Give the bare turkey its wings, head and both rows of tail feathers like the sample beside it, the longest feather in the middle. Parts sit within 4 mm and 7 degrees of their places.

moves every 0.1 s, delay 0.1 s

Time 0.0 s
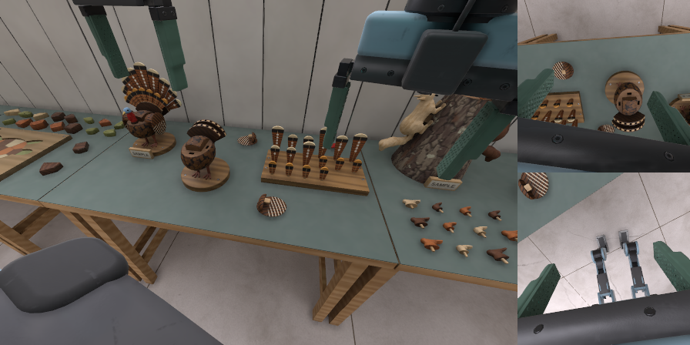C542 R533537295501600500589499455110e587498243 L458523323500600499411501545110e393489287 E528541

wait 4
L500500501501501499500
L500501501502502499500e498499496
L500501501502502499500e498498495
L500500501502502498500e497498495
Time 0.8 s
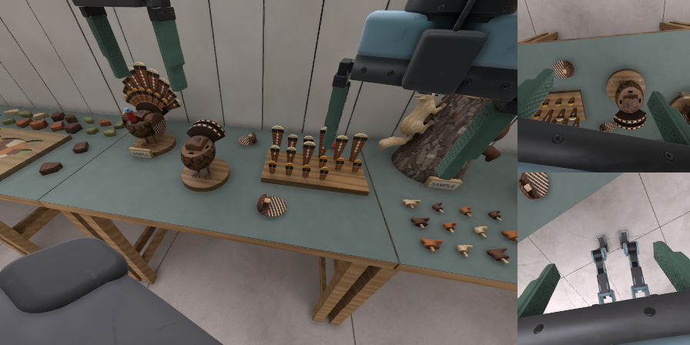C542 R533537295501600500589499455110e587498243 L458523323501600501412501547110e392488286 E528541

L500501501503502498500
L500501502503503498500e496499494
L500501502503503498500
L500501502504504497500e495498492
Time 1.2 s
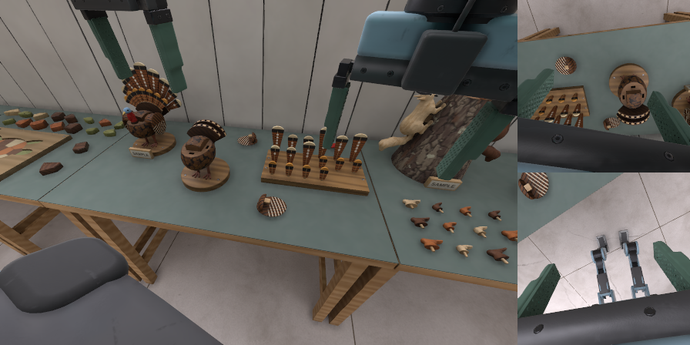C542 R533537295501600500589499455110e587498243 L458523324504600505413501550110e391488284 E528541

L500501502504504497500e494497490
L500501502505505497500e495498490
L500501503505505497500e494499490
L499501504505505497500e493499490
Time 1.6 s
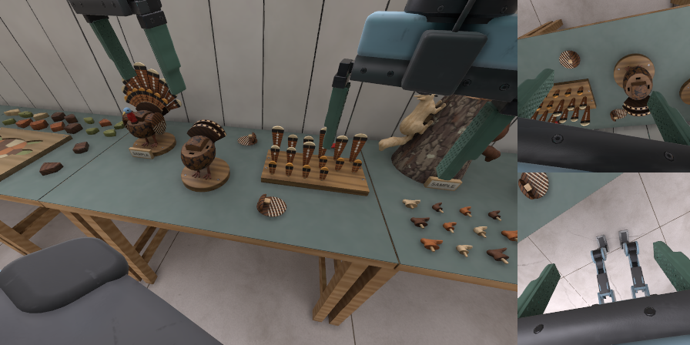C542 R533537295501600500589499455110e587498243 L458524325510599512417501556110e388487279 E528541

L499501504506506497500e492499489
L499501504507506496500e491500488
L498501503507506496500e491501487
L498501503508507496500e491501486
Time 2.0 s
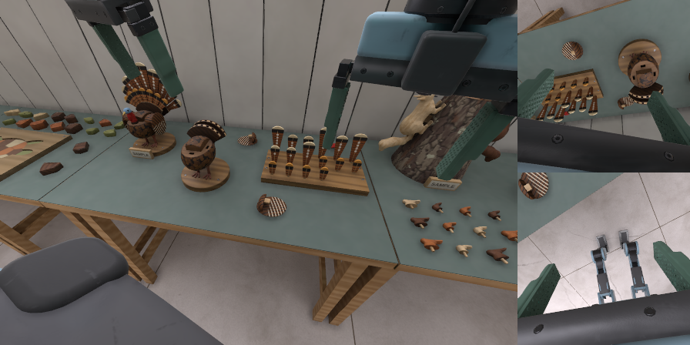C542 R533537296501600500589499455110e587498243 L457524327516596521423499564110e385487274 E528541

L498501504508508496500e491502486
L498500504508508496500e491502485
L498500504509508496500e490502485
L498500503510508496500e489503484
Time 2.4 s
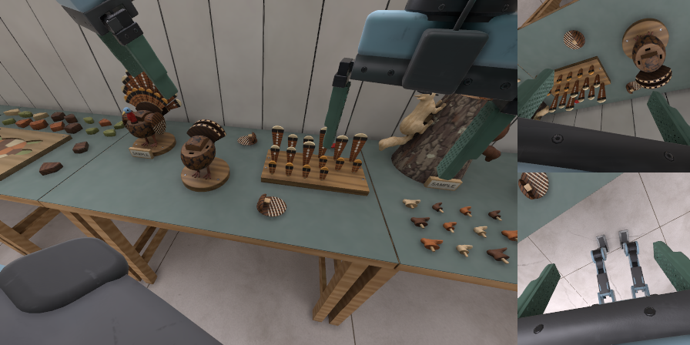C542 R533537295501600500589499455110e587498243 L456524329524593529430496571110e382488270 E528541

L498500503510508496500e489505484
L498500503511509496500e489506483
L498499503512510495500e488506482
L498498502512509495500e487508482
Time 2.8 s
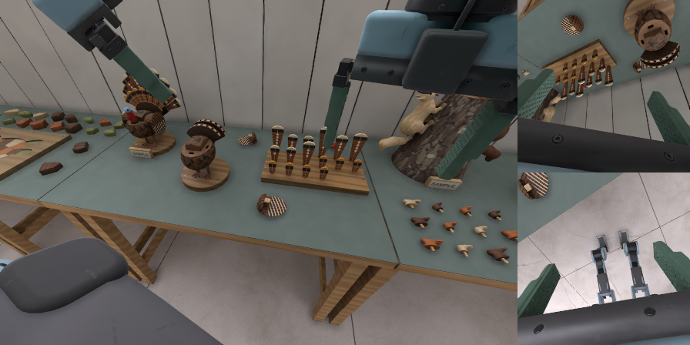C542 R533537295501600500589499455110e587498243 L455524330534585540439487578110e377490263 E528541

L497498501512508496500e488510483
L494499500511507496500e487511483
L491499500510505496500e486513484
L487500500507502497500e486516486
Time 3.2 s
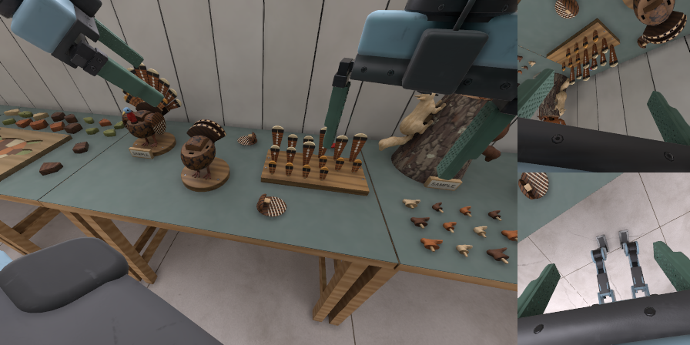C542 R533537296501600500589499455110e587498243 L453524331545574551447476582110e370496253 E528541

L483503500504498497500e486519488
L479504500502495497500e485522491
L476506499500493497500e485524493
L475508499498491497500e486525496
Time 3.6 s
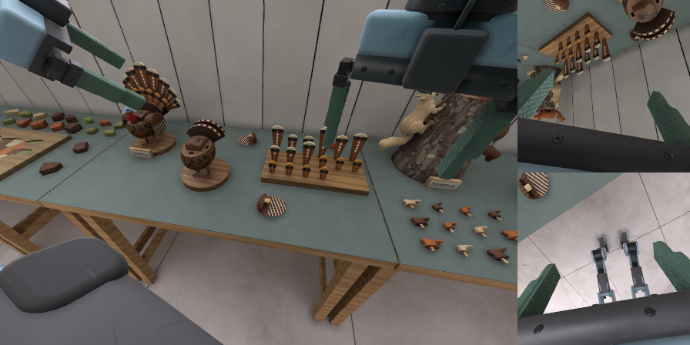C542 R533537295501600500589499455110e587498243 L443525330545569556441475577110e363505249 E528541

L476509500497490497500e487526498
L478510501497490498500e489525501
L480511501497490498500e490526502
L481511500497490497500e491527503
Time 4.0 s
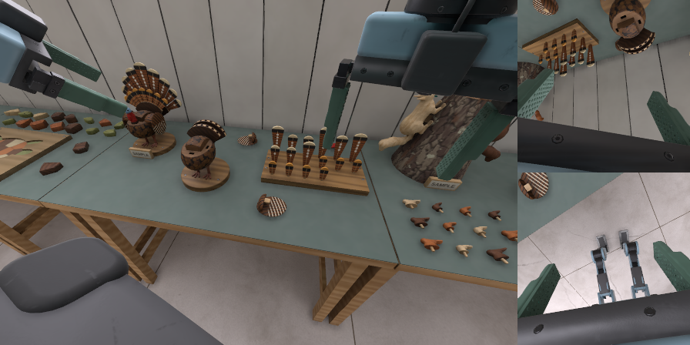C542 R533537295501600500589499455110e587498243 L434530330539570559430481569110e358517248 E528541

L483511500497491497500e492528506
L485510501497491498500e493526508
L488510503498491498500e495524510
L490510503498490498500e496524512
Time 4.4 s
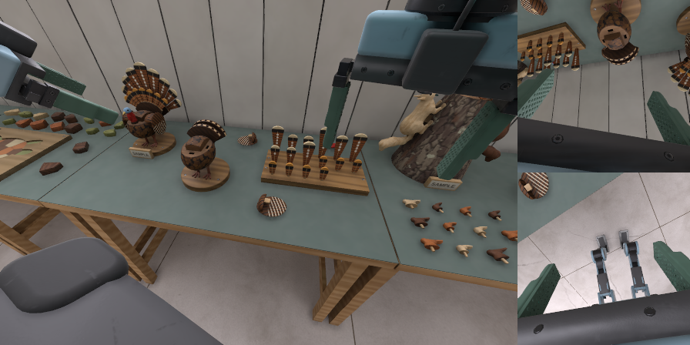C542 R533537295501600500589499455110e587498243 L427534330535571561421487560110e356526250 E528541

L491509503499490498500e498524514
L492507504499491498500e499523515
L494505504500491499500e501519517
L496504504500490499500e502517519
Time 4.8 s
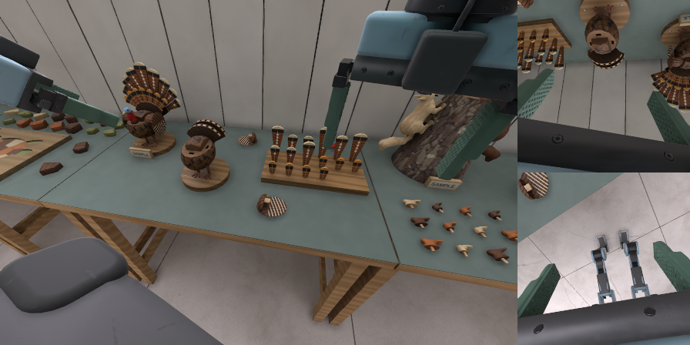C542 R533537295501600500589499455110e587498243 L423538332527571565412491547110e354538258 E528541

L497502505501490499500e502518520
L497500506502490499500e504515521
L498497506503490499500e505510520
L499494505504490499500e506508521
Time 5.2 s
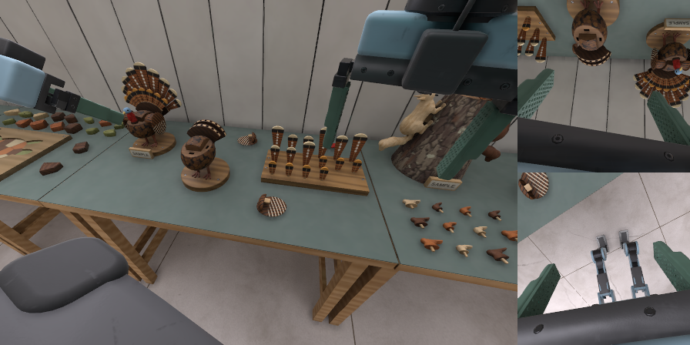C542 R533537295501600500589499455110e587498243 L422538334518569570406491533110e356544266 E528541

L499492505505489499500e507506522
Re501501500 L499489505506489499500e508503521
L499487504507488498500e507499521
L498484502508488498500e507496519
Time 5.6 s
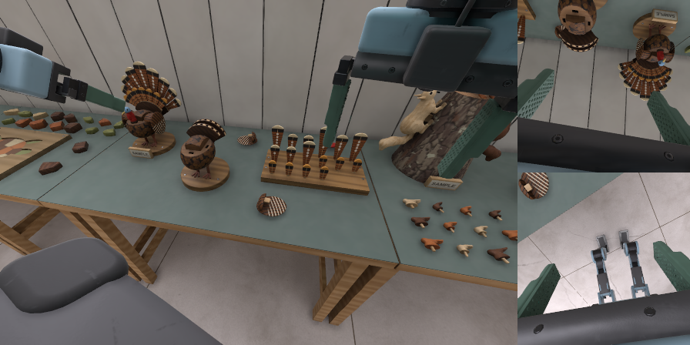C542 R533536295501600500589499455110e587498243 L422534336508563577402491518110e358546273 E528541

L498481501509488498500e508493519
L502477502511488496500e509489520
L524471509513494490500
L553472516511507484500
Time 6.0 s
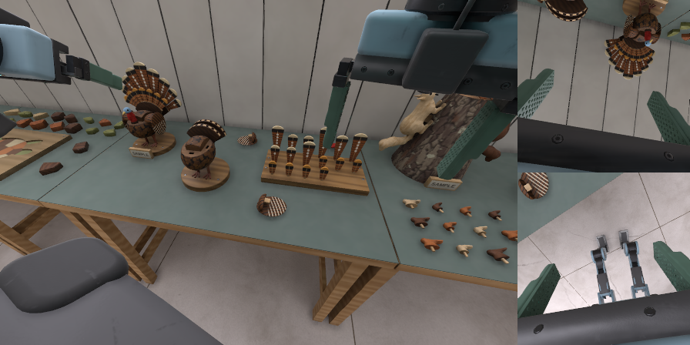C542 R533537295501600500589499455110e587498243 L425524338498549587400498499110e364541284 E528541

L569481516507517482500
L571489511503521482500e513486515
L570493506499522482500
L568493500497523481500
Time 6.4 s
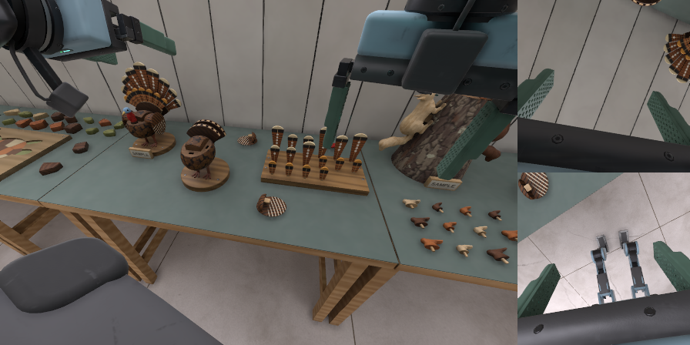C542 R533537295501600500589499455110e587498243 L455517344533539586406523525110e370534293 E528541

L566495496496523481500
L565494491495523480500
L561493487493522480500
L558492483491522480500
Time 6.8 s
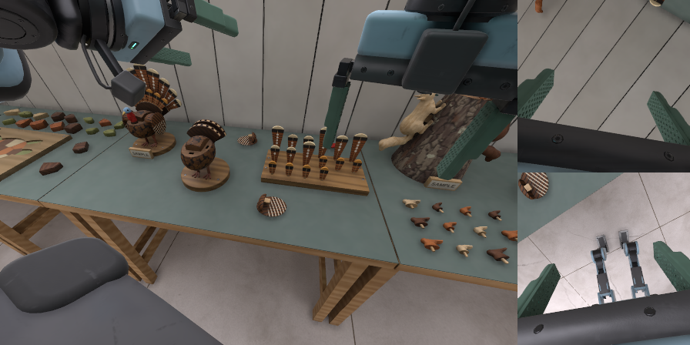C542 R533537295501600500589499455110e587498243 L482514342567529568429550549110e376531300 E528541

L554491480490522480500
L550491478489522480500e517498514
L544490477488521481500e515499513
L539488476487521481500e517502514
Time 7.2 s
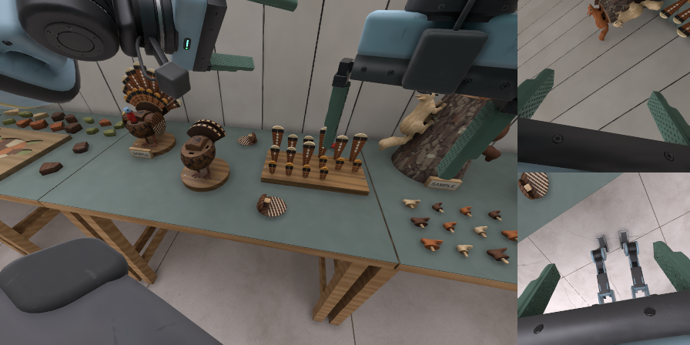C542 R533537295501600500589499455110e587498243 L505510334591514540464574556110e383530306 E528541

L535487477486520481500e519504515
L529486480488519481500e518506514
L522486483492518482500e515505511
L516488488497515483500e515506510
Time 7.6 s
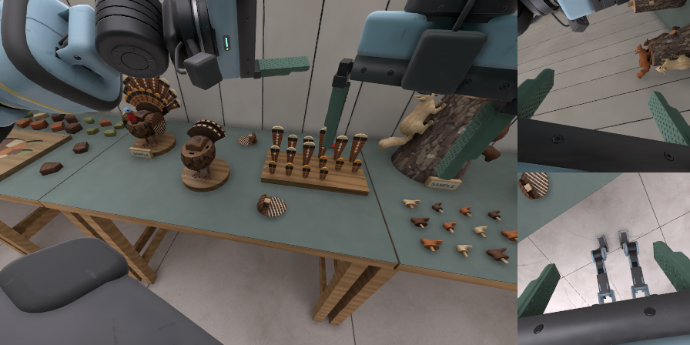C542 R533537296501600500589499455110e587498243 L517505327599494516498587549110e389532311 E528541

L511491491503513484500
L506498493510511486500
L502505495516509487500e508510506
L500511492519509489500e506512506
